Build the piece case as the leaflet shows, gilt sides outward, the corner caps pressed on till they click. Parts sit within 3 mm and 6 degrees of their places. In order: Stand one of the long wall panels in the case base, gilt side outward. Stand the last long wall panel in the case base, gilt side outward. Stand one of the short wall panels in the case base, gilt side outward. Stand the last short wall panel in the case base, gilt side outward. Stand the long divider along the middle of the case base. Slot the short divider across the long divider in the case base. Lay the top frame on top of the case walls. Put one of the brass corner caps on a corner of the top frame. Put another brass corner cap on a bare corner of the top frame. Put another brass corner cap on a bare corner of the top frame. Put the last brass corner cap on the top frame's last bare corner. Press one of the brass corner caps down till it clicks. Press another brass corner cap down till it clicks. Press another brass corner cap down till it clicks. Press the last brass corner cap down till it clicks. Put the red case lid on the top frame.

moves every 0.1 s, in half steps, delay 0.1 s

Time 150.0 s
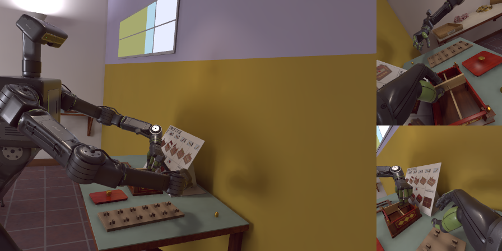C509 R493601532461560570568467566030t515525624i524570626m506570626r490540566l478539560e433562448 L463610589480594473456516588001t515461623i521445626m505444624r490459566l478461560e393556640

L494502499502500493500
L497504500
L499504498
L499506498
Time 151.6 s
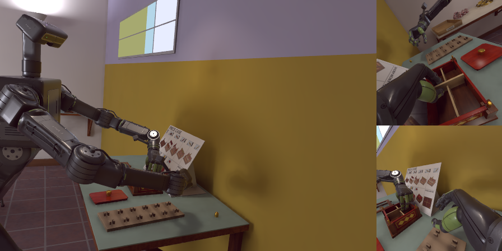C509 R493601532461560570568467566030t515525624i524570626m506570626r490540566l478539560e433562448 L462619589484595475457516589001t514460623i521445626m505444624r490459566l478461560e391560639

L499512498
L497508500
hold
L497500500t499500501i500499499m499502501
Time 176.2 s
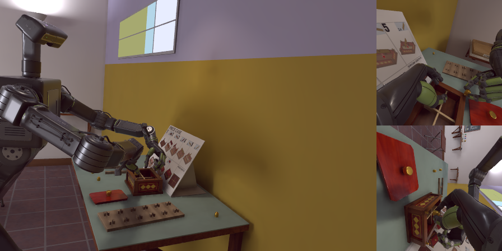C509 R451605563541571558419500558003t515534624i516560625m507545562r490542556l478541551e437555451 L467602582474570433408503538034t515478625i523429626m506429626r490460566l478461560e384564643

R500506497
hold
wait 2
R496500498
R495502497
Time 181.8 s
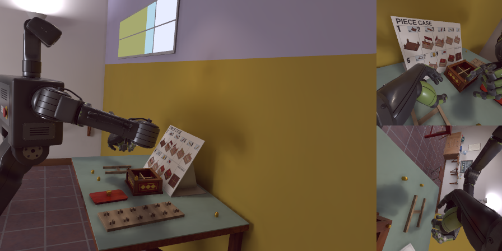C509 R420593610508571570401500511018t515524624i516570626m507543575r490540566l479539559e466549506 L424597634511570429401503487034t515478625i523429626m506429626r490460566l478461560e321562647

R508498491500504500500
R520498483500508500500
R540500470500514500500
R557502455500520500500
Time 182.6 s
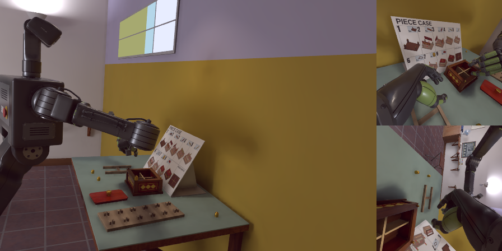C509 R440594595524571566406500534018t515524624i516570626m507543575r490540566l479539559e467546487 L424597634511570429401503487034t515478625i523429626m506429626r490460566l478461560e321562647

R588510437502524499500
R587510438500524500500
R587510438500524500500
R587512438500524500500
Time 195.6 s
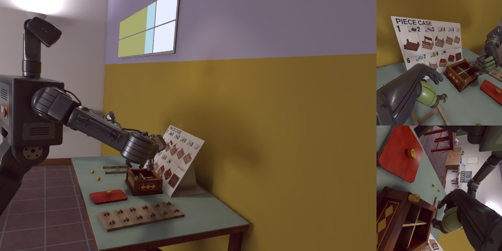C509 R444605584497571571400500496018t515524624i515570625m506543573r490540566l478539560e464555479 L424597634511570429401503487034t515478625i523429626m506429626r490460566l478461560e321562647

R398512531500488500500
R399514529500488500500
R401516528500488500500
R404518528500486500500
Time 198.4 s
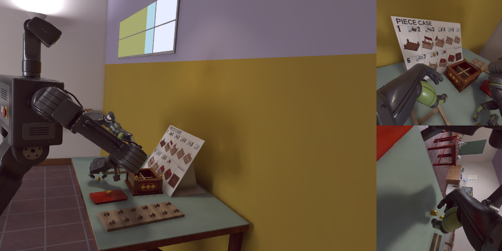C509 R399627596483570569403500476018t515524624i515570625m506543573r490540566l478539560e456572503 L424597635511570429401503487034t515478625i523429626m506429626r490460566l478461560e321562647

hold
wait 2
Rt500504500i500495500
hold
Ri500495500
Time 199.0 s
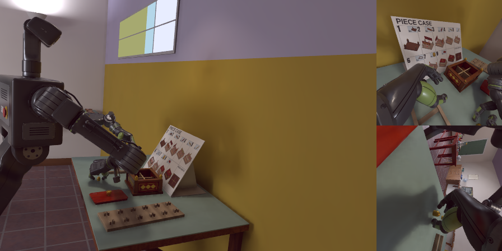C509 R399628596483570569403500476016t515525624i515569626m506543573r490540566l478539560e455572503 L424597635511570429401503487034t515478625i523429626m506429626r490460566l478461560e321562647

Rt499503500i500495500
Rt499503500i500495500
Rt500503500i501494500
Rt500503500i500494500
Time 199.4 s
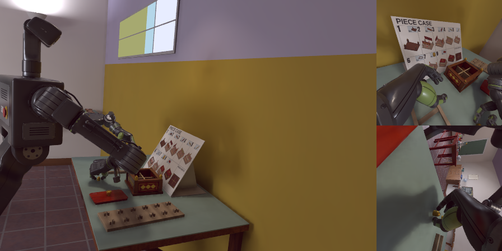C509 R399628596483570569403500476009t515529624i515562626m506543574r490540566l478539560e455572503 L424597635511570429401503487034t515478625i523429626m506429626r490460566l478461560e321562647

Rt500504500i500494500
Rt500501500i500498499
Rt501505499i501494498r500500499l501500499
Rt502509497i502490496m500500497r500500497l501500497
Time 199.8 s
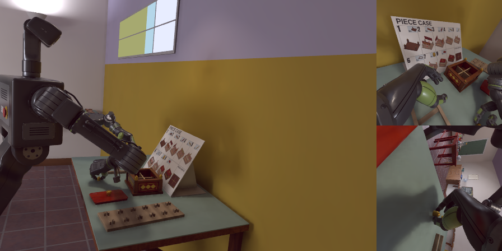C509 R399628596483570569403500476005t515530625i516558626m506543574r490540566l478539560e455572503 L424597634511570429401503487034t515478625i523429626m506429626r490460566l478461560e321562647

Rt502512496i502489496
Rm500500497r500500497l501500497
Rt501512497i501489497m500500497r500500497
Rm500500497r500500497l500500498
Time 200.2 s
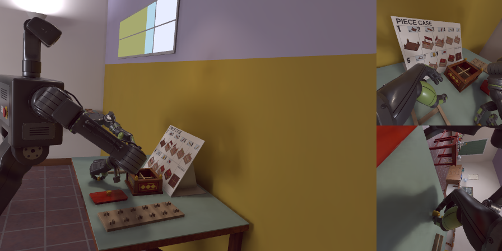C509 R399628596483570569403500476004t515531624i516557625m506543571r490540563l479539557e455572503 L424597635511570429401503487034t515478625i523429626m506429626r490460566l478461560e321562647

Ri502489496m500500497r500500497l500500498
hold
R499496498m500500497r500501497l500501498
R499492498
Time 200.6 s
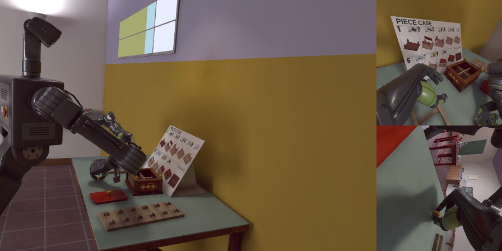C509 R399628596483570569403500476004t514531624i516556625m506544567r490540560l479540554e455572503 L424597634511570429401503487034t515478625i523429626m506429626r490460566l478461560e321562647

R503482497
R512470498500504500500m500501498r500501499l500501498
R523458499500508500500
R537448501500512500500
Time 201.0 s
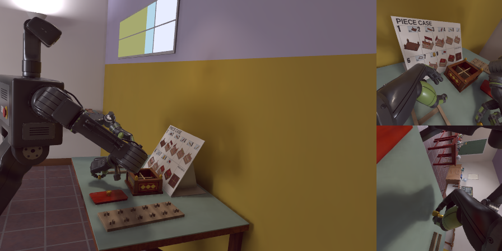C509 R400625596484571569403500477004t514531624i516556625m506544565r490541557l478541552e457571503 L424597635511570429401503487034t515478625i523429626m506429626r490460566l478461560e321562647

R554444502500516500500t502512497m500501499r499501499
R568442503501520502500
R578444503501522502500
R581448503500524500500
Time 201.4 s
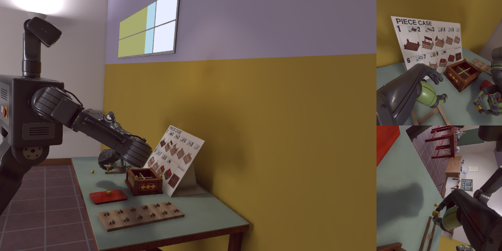C509 R412613597492571570401500489005t515531624i516556625m506545563r490542556l478541551e461564498 L424597635511570429401503487034t515478625i523429626m506429626r490460566l478461560e321562647

R578458506500522500500
R571470504500520500500
R557484502500516500500
R538496502502512499500
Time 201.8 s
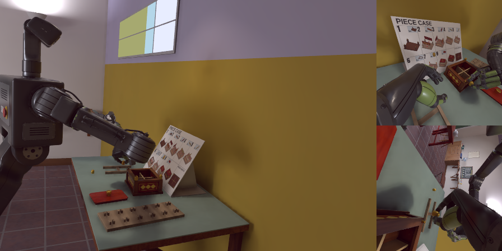C509 R430605598503571571400500505005t515531624i516556625m506546563r490542556l478541551e464558492 L424597634511570429401503487034t515478625i523429626m506429626r490460566l478461560e321562647

R521506501502508499500
R507508499500504500500
R502506499
hold
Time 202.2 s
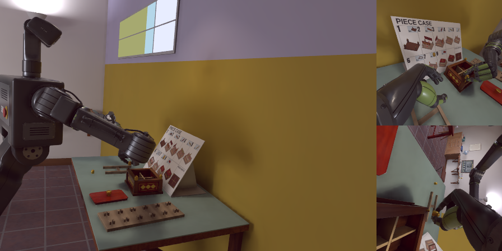C509 R436605598508571570401500512005t515531624i516556625m506546563r490542556l478541551e464558491 L424597634511570429401503487034t515478625i523429626m506429626r490460566l478461560e321562647

Rt502513496i501491497r500501499
hold
hold
R496500498
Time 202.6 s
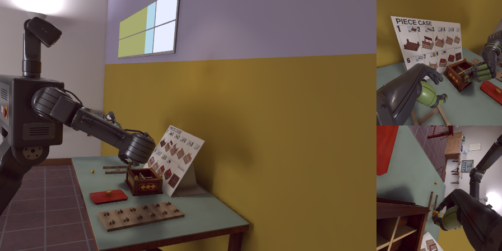C509 R436606598508571570401500512005t515532624i516557625m506546563r490543556l478541551e464558491 L424597634511570429401503487034t515478625i523429626m506429626r490460566l478461560e321562647

R495504497t501508498i501493498
R495508497t501505499i501496499m500499501r500500501l500500501
R495506497m500499502r500499502l501500502
R497506497m500499502r500499502l501499502
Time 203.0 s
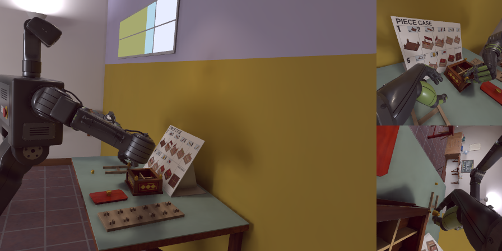C509 R435607598508571570401500512005t516532624i516558626m506545563r490543556l478541551e463559491 L424597634511570429401503487034t515478625i523429626m506429626r490460566l478461560e321562647

R497508497t500506498m500499502r500499502
R499508498
R499506498
R499506498
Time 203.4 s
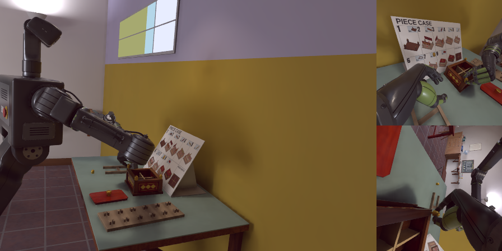C509 R435609598508571570401500512004t515531624i516558626m507544566r490541559l479540553e463560491 L424597634511570429401503487034t515478625i523429626m506429626r490460566l478461560e321562647

R499506498
hold
hold
hold
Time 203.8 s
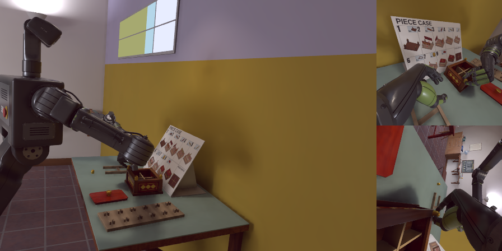C509 R435610598508571570401500512004t515531624i516558626m507544566r490541559l479540553e463560491 L424597634511570429401503487034t515478625i523429626m506429626r490460566l478461560e321562647

Rt500503499i500497499
Rt500501500i500499500
Rt500498500i500502500
Rt500496500i500504500
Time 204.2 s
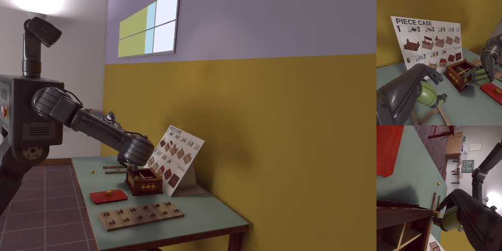C509 R435610598508571570401500512006t515530624i516558626m507544566r490541559l479540553e463560491 L424597634511570429401503487034t515478625i523429626m506429626r490460566l478461560e321562647

Rt500490500i499513499m500500502r500500502l500500502
Rt500492500i499511499m500499503r500499504
Rt500498500i499507500m500498504r500499505
Rm500499504r500499504l500500502
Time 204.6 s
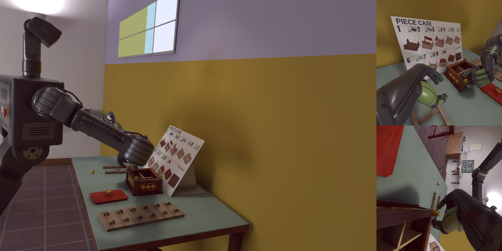C509 R435610598508571570401500512019t515522624i515570625m507543569r490541562l478540555e463560491 L424597634511570429401503487034t515478625i523429626m506429626r490460566l478461560e321562647

Rm500501504
Ri500499500m500500502r500500502l500500502
R499496498m500501502l500500502
R499488498
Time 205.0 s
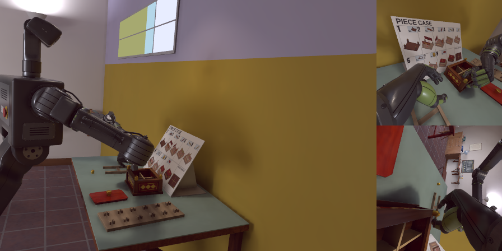C509 R435610598508571570401500512018t515524624i515570626m507542573r490540565l478540557e463560491 L424597634511570429401503487034t515478625i523429626m506429626r490460566l478461560e321562647

R494480499
R487472503500498500500
R471470509500494500500l501499501
R453474518500490500500
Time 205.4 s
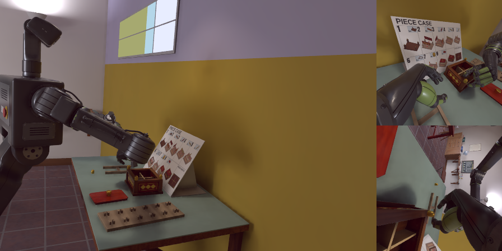C509 R433606599507571570401500510018t515524624i515570626m507543574r490540566l478540558e463559491 L424597634511570429401503487034t515478625i523429626m506429626r490460566l478461560e321562647

R433484529500486500500e500494550
R419498534500484500500
R410508539500482500500
R406514540500482500500
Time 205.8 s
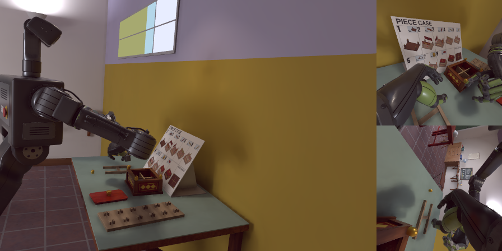C509 R418604606500571571400500499018t515524624i515570626m507543574r490540566l479539559e463558501 L424597634511570429401503487034t515478625i523429626m506429626r490460566l478461560e321562647

R406518540500482500500
R410520539500482500500
R414526535500484500500
R422530531500484500500
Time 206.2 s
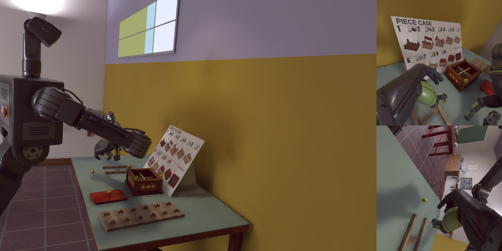C509 R397609615490571570401500486018t515524624i515570626m507543574r490540566l479539559e457562518 L424597635511570429401503487034t515478625i523429626m506429626r490460566l478461560e321562647

R437532524501486502500
R457532515503490500500
R477526506
R491516502500498500500
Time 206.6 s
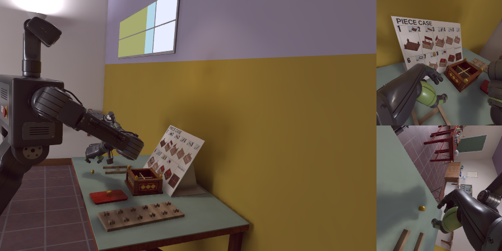C509 R385616620484571569403500477018t515524624i515570626m507543574r490540566l479539559e449567528 L424597635511570429401503487034t515478625i523429626m506429626r490460566l478461560e321562647

R499510498
hold
R500498497
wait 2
R500504497
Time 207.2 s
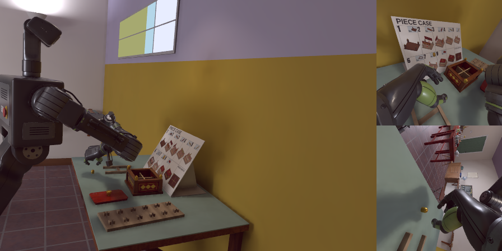C509 R384618621483571569403500476018t515524624i515570626m507543574r490540566l479539559e447569529 L424597635511570429401503487034t515478625i523429626m506429626r490460566l478461560e321562647

R500512497
R497522497
R497530497500498500500
R499532496
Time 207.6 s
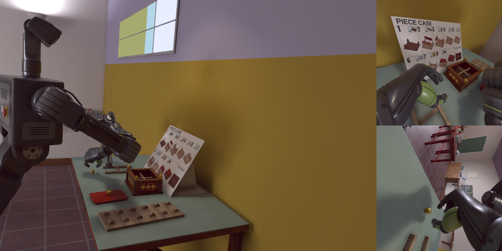C509 R384622621483571569403500476018t515524624i515570626m507543574r490540566l479539559e446571529 L424597635511570429401503487034t515478625i523429626m506429626r490460566l478461560e321562647

R500528497
R500520497
R500510497
R500504497
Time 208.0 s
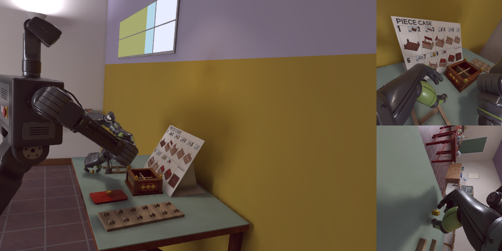C509 R384628621483571568403500475018t515524624i515570626m507543574r490540566l479539559e444574529 L424597635511570429401503487034t515478625i523429626m506429626r490460566l478461560e321562647

hold
hold
Rt500504500i500494499
Ri500494500
Rt500504500i500495500
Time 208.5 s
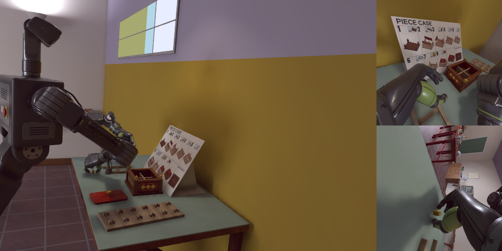C509 R384629620483571568403500475014t515526624i515567625m507543574r490540566l479539559e443575529 L424597635511570429401503487034t515478625i523429626m506429626r490460566l478461560e321562647

Rt500504500i500495500
Ri500494500
Rt500504500i501494500
Rt500504500i501494500
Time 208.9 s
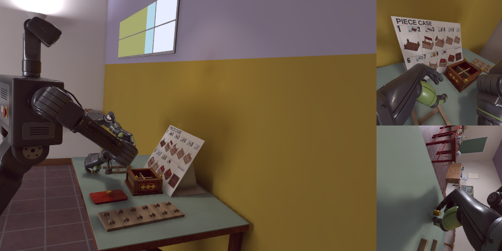C509 R384629620483571568403500475007t515530624i515561626m507543574r490540566l479539559e443575529 L424597635511570429401503487034t515478625i523429626m506429626r490460566l478461560e321562647

Rt500504500i501494500
Rt501500500i500497499
Rt501504499i501494498r500500499
Rt501509497i502490496m500500497r500500497l500500498
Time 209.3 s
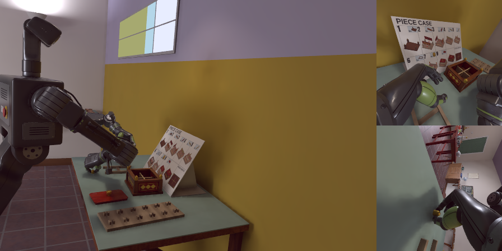C509 R384629620482571568403500475004t515531625i516558626m507543574r490540566l479539559e443575529 L424597635511570429401503487034t515478625i523429626m506429626r490460566l478461560e321562647

Ri501492497
Rt500505499i501495499m500500497r500500497l501500497
Ri501495499m500500497r500500497
Rt500505499m500500497l500500498
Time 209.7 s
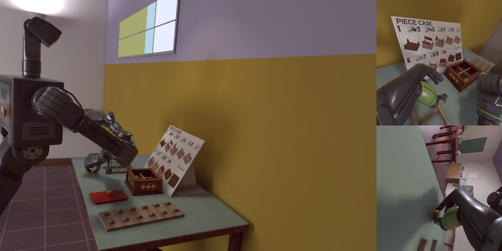C509 R384629620483571568403500475003t515532624i516556626m507543570r490540562l479539556e443575529 L424597635511570429401503487034t515478625i523429626m506429626r490460566l478461560e321562647

Rt500507498i501494498m500500497r500501498l500501498
Rt500506498i500495498
Rt501508498i501494498m500501498r500501499
R499494498t501505499i501495499r500501499
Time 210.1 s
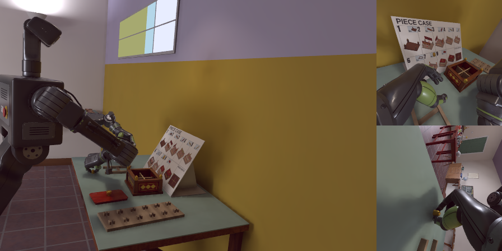C509 R384629620483571568403500475002t515533624i516556626m507544567r490541560l479540554e443575529 L424597635511570429401503487034t515478625i523429626m506429626r490460566l478461560e321562647

R500486497
R509476495i501495498
R522468495500504500500m500499501
R543462493500508500500
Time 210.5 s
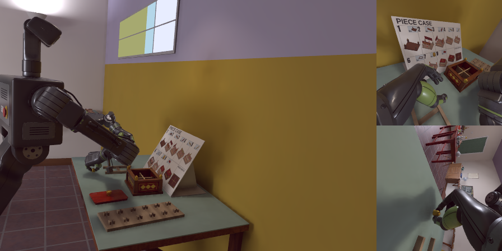C509 R385626620483571568403500476003t515532624i516556626m507545566r490541559l479540554e445573529 L424597635511570429401503487034t515478625i523429626m506429626r490460566l478461560e321562647

R561458488502510499500
R578458484502510499500
R588462484501512502500
R594464484501512502500
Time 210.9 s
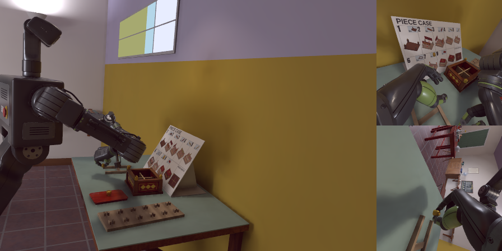C509 R400617618488571570401500483003t515532624i516556625m507544567r490541559l479540554e452568522 L424597635511570429401503487034t515478625i523429626m506429626r490460566l478461560e321562647

R597466485500512500500
R598468483500512500500
R598468483500512500500
R598470483500514500500
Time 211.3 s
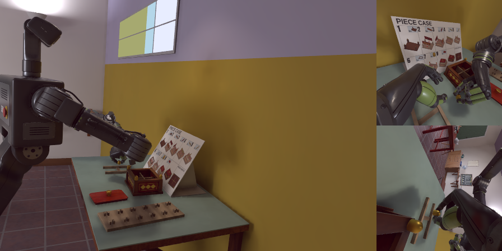C509 R422610615495570571400500493003t515532624i516556625m507544567r490541559l479540554e458564513 L424597635511570429401503487034t515478625i523429626m506429626r490460566l478461560e321562647

R598472483500514500500
R600474482500512500500
R601476484500512500500
R592482486500512500500
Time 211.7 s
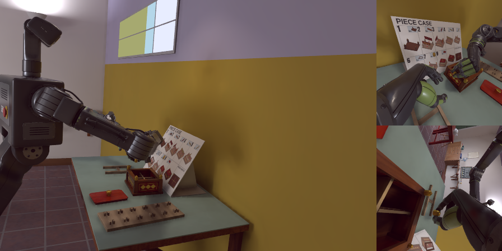C509 R444605612501571571400499502003t515532624i516556625m507544567r490541559l479540554e462560506 L424597634511570429401503487034t515478625i523429626m506429626r490460566l478461560e321562647

R579492486499512498500
R556502489499510498500
R536506493502508499500
R517510496
